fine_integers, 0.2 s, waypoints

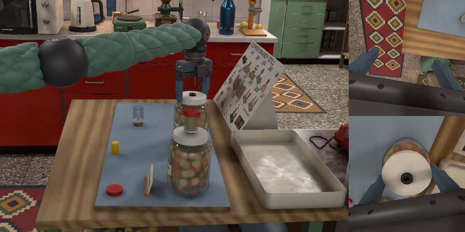R 933 256 177, 0 0 -100, 84 54 0, 90. L 618 683 377, 0 0 -100, 0 -100 0, 110. Camera 862 -1164 661, 1 93 -36, 100 0 4
93282,25589,17739,-15008,-27599,27,8990,61808,68298,37703,-31407,-10,9,11000

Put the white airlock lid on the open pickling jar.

93312,25591,17567,-21091,-23274,45,8023,61827,68316,37652,-31400,0,15,11000
